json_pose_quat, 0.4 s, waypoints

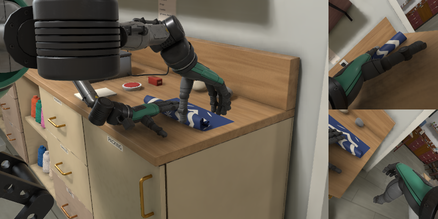R 471 -300 923, 0 -1 -100, 100 -1 0, 83, tips 15 -2 124, 21 96 125, 4 95 125, -12 96 122, -28 95 107. L 536 -50 770, 53 -1 -85, -85 2 -53, 96, tips 123 -18 43, 27 -144 96, 4 -153 102, -17 -145 97, -39 -124 84. Base. Camera -61 -914 1232, 54 77 -35, 81 -58 -3
{"right": {"position": [0.471, -0.300, 0.923], "rotation": [0.001, 0.711, 0.703, -0.004], "gripper": 0.083, "thumb": [0.015, -0.002, 0.124], "index": [0.021, 0.096, 0.125], "middle": [0.004, 0.095, 0.125], "ring": [-0.012, 0.096, 0.122], "little": [-0.028, 0.095, 0.107]}, "left": {"position": [0.536, -0.050, 0.770], "rotation": [0.195, -0.670, 0.688, -0.197], "gripper": 0.096, "thumb": [0.123, -0.018, 0.043], "index": [0.027, -0.144, 0.096], "middle": [0.004, -0.153, 0.102], "ring": [-0.017, -0.145, 0.097], "little": [-0.039, -0.124, 0.084]}, "base": [0.000, 0.000, 0.000]}

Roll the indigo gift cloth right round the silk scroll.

{"right": {"position": [0.471, -0.300, 0.922], "index": [0.021, 0.095, 0.125], "middle": [0.004, 0.096, 0.125], "ring": [-0.012, 0.097, 0.122], "little": [-0.027, 0.094, 0.107]}, "left": {"position": [0.596, -0.050, 0.769], "rotation": [0.193, -0.671, 0.689, -0.194], "thumb": [0.124, -0.018, 0.042], "index": [0.027, -0.144, 0.097], "little": [-0.039, -0.123, 0.084]}}
